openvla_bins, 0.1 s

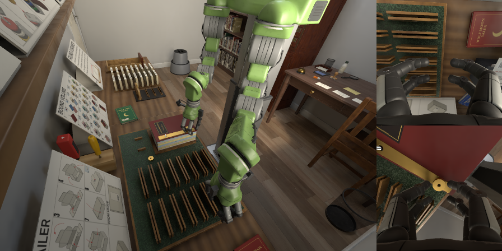R 14 17 857, -5 75 66, 53 -54 65, 32, tips 19 -24 147, 18 24 146, -18 24 147, -18 -24 146. L 102 257 554, -4 76 65, 41 61 -68, 36, tips 18 27 131, 18 -26 131, -18 -26 130, -18 26 131. Base. Camera 695, 5 -75 -66

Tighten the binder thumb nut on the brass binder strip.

128 127 129 131 111 113 65 128 128 128 128 128 128 128 128 128 128 128 128 128 128 128 128 128 128 73 128 128 128 128 128 128 128 128 128 128 128 128 128 128 128
